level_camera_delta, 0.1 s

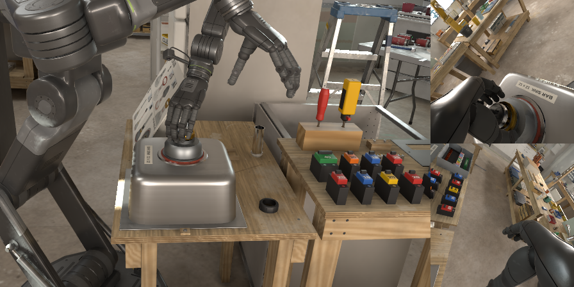R 106 232 814, -1 100 0, 95 1 -30, 96, tips 15 -12 123, 21 106 124, 4 106 125, -13 107 122, -28 104 102. L -59 431 1027, -1 100 -1, 38 1 93, 64, tips 15 -7 124, 21 -86 125, 4 -86 126, -13 -86 122, -28 -88 109. Base. Camera 623, 3 41 91, 100 -7 0

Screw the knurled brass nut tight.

R499500499 L504499500500491500501t500500500i500500500m500500500r500500500l500500500 B500500500
